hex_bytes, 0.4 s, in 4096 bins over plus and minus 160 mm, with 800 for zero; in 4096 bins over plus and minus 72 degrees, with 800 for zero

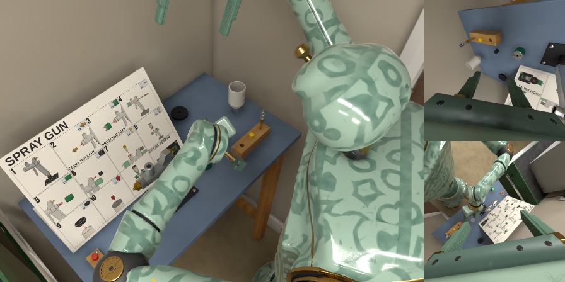R -30 351 540, -28 90 -34, -87 -39 -31, 110. L 5 715 596, 8 73 68, -82 44 -37, 60. Base. Camera 905, 0 78 63, 100 0 0

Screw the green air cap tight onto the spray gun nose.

8008008008008008000009DCA8DB4772F833A5A739800800800
